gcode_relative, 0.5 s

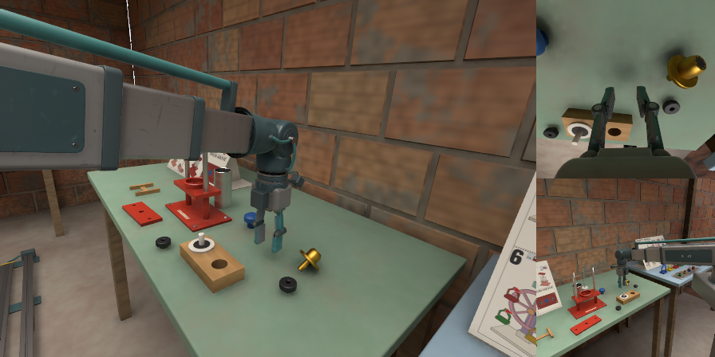R 519 -398 46, 0 0 -100, -65 -76 0, 36. Base. Camera 1 -374 353, 95 -3 -30, -2 -100 5

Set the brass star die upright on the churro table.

G91 G1 X-2.3 Y-3.9 Z13.6 A-5.4 B-3.0 C-4.0 S74.9
